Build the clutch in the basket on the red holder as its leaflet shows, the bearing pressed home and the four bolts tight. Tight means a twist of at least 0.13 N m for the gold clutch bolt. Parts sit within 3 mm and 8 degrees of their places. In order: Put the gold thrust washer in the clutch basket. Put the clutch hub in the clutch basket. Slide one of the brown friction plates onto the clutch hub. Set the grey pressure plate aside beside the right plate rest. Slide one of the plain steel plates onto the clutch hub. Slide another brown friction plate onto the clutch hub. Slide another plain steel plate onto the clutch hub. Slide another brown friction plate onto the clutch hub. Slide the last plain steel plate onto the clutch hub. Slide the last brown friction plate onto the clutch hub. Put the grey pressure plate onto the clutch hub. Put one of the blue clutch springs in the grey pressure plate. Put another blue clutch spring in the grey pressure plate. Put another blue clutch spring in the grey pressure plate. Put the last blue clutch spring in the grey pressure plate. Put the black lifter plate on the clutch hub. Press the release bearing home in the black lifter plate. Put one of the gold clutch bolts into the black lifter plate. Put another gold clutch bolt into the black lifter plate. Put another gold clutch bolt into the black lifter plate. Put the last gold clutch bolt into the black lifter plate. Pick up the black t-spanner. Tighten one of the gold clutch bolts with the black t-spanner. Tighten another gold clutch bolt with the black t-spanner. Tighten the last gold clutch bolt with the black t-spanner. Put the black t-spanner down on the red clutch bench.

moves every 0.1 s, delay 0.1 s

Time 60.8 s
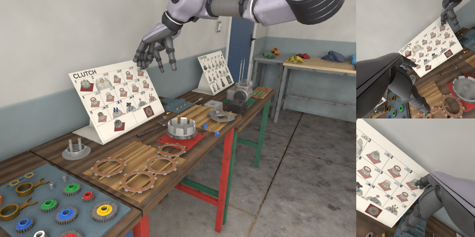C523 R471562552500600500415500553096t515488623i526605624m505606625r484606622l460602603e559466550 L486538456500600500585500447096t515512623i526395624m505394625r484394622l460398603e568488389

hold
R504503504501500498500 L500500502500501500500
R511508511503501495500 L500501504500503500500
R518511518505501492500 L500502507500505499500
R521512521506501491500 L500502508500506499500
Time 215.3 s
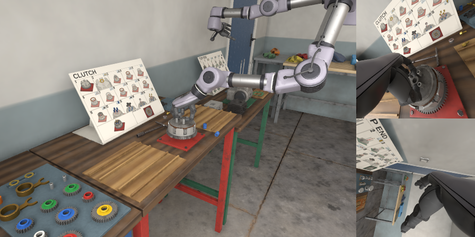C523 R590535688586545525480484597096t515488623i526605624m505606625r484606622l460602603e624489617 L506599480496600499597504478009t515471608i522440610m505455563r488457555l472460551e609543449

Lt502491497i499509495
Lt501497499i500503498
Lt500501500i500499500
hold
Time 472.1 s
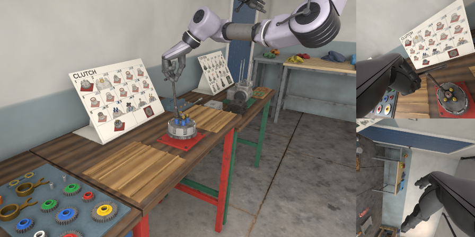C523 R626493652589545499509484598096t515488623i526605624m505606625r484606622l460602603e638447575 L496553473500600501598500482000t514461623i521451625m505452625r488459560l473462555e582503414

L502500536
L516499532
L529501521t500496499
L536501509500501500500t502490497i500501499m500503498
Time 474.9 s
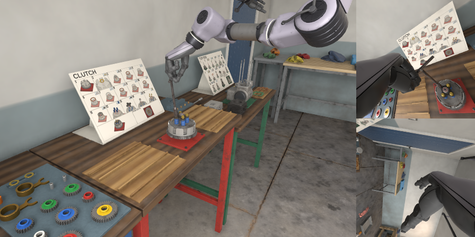C523 R626493652589545499509484598096t515488623i526605624m505606625r484606622l460602603e638447575 L499553471500600500597500475000t514454622i521448626m505451624r488457555l472460551e583501409

L491500534t500502500i500501500m500498501r500500501l500500501
L504500537r500501503l500501503
L519501531r500502505l500502504
L531500521l500502503
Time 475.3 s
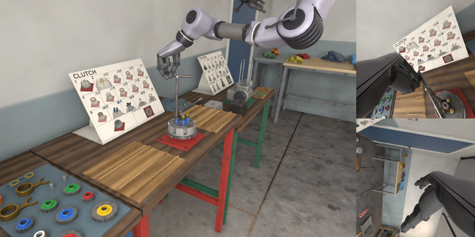C523 R626493652589545499509484598096t515488623i526605624m505606625r484606622l460602603e638447575 L494553484500600500597500474000t514457622i521448626m505449625r488457555l472459550e581506425

L536500503500501500500r500501503l500501502
L534501489
L526501476m500501500l500500501
L515501467500501500500
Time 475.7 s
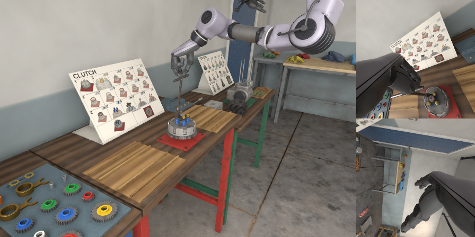C523 R626493652589545499510484598096t515488623i526605624m505606625r484606622l460602603e638447575 L508553487500600500596500473000t514457622i521448626m505449625r488459560l473461554e592509426

L498500464
L484500467500501499500
L484499479
L493500491
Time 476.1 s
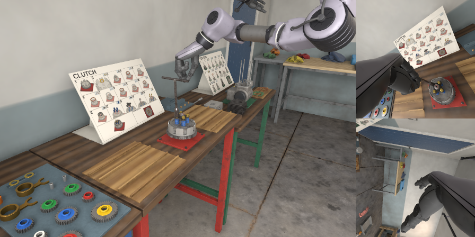C523 R626493652589545499510484598096t515488623i526605624m505606625r484606622l460602603e638447575 L508553473500600500596500472000t514458622i521448626m505449626r488459560l473461554e590503408

hold
hold
Li500502499
L499500500
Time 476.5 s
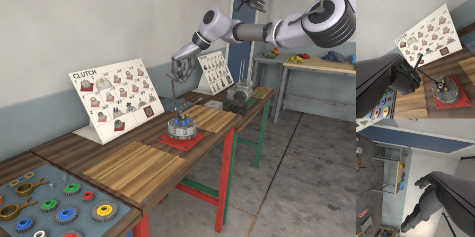C523 R626493653589545499510484598096t515488623i526605624m505606625r484606622l460602603e638447575 L507553471500600500596500472000t514458622i521448626m505449626r488459560l473461554e588501405

L494500498r500500501
L488500497
L486500497500501500500t500498500
L489499499
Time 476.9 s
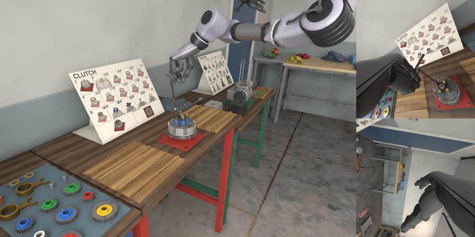C523 R626493652589545499509484598096t515488623i526605624m505606625r484606622l460602603e638447575 L504553470500600500596500472000t514458622i521448626m505449625r488459561l473461554e586501405

L494500499
Lm500501499
hold
hold
